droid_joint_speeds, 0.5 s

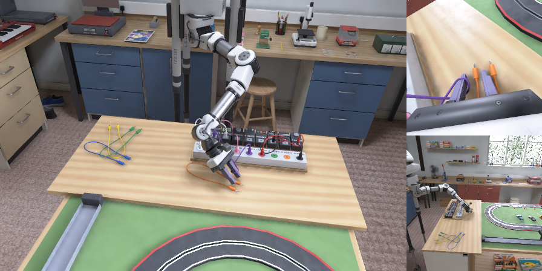R joints -48 91 120 83 130 77 -118, 842 248 23, 26 66 -71, 92 -38 -2, 32. Torso joints 668. Base. Camera 1778 254 890, -80 -12 -58, -16 99 2

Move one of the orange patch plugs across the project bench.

[0.00, -0.02, 0.01, -0.02, 0.02, -0.02, 0.00, 0.80, 0.000, 0.000, 0.000, 0.000]
